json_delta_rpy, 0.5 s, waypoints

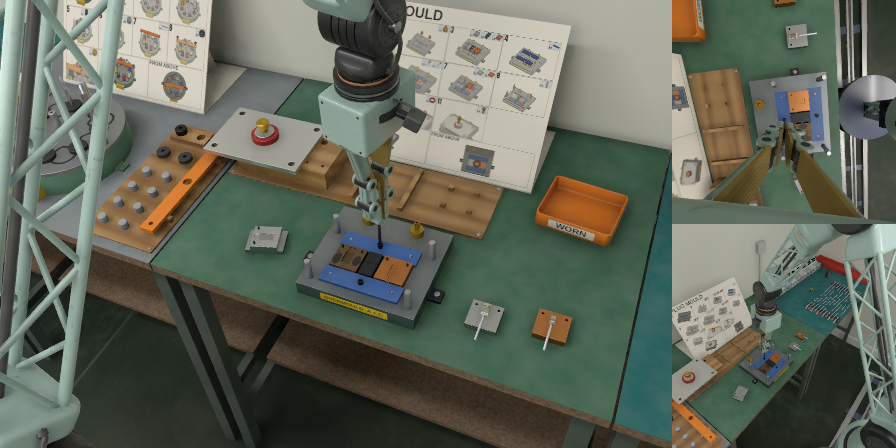R 638 -113 908, 0 0 -100, -97 25 0, 3. Base. Camera -55 -458 1672, 60 36 -72, 44 -90 -9

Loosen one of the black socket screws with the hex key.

{"arm": {"position": {"x": -3.3, "y": -0.8, "z": -0.9}, "rotation": {"roll": -0.2, "pitch": 0.4, "yaw": 47.5}, "grip": 0.00}, "base": {"forward": 0.0, "left": -0.1, "turn_left": 0.0}}
